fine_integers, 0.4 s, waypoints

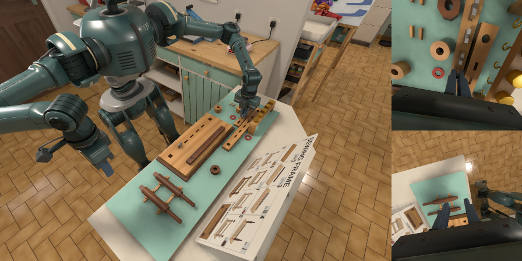R 372 -370 242, 0 0 -100, -100 1 0, 34. L 496 264 50, 0 0 -100, 100 -1 0, 5. Base. Camera 762 -433 712, -43 52 -74, 78 62 -2
37241,-36967,24212,-22087,22338,-54,3402,49614,26400,5019,-22272,-22114,-21,545,0,0,0

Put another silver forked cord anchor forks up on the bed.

37239,-36966,24211,-22083,22354,-71,3402,49490,26202,8117,-22268,-22122,-21,41,-26,-15,-4
